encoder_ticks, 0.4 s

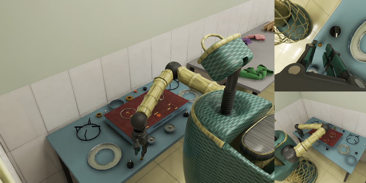R joints 92 6 83 124 -92 -83 3, 398 196 77, 0 0 -100, 90 43 0, 28. Torso joints 608. Base. Camera -329 694 1080, 68 -47 -56, -60 -80 -6
3092,2118,2991,3462,996,1099,2080,28,608,0,0,2048

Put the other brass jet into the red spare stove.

3079,2115,2973,3460,970,1109,2083,28,604,0,0,2048
